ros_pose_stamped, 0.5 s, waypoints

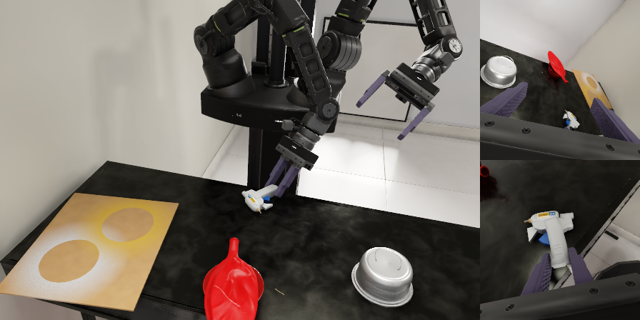R 395 90 19, 47 -39 -79, -63 -78 0, 30. L 388 329 275, 75 -50 -43, -33 -85 41, 110. Camera 1265 221 673, -81 -22 -54, -27 96 2
right_pose: {position: {x: 0.3950, y: 0.0902, z: 0.0192}, orientation: {x: 0.893, y: -0.315, z: 0.303, w: 0.109}}
right_gripper: {position: 0.0304}
left_pose: {position: {x: 0.3880, y: 0.3294, z: 0.2753}, orientation: {x: 0.843, y: -0.050, z: 0.462, w: 0.271}}
left_gripper: {position: 0.1100}

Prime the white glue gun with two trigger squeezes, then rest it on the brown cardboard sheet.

right_pose: {position: {x: 0.3944, y: 0.0904, z: 0.0436}, orientation: {x: 0.893, y: -0.315, z: 0.303, w: 0.109}}
right_gripper: {position: 0.0000}
left_pose: {position: {x: 0.3881, y: 0.3295, z: 0.2752}, orientation: {x: 0.843, y: -0.051, z: 0.462, w: 0.271}}
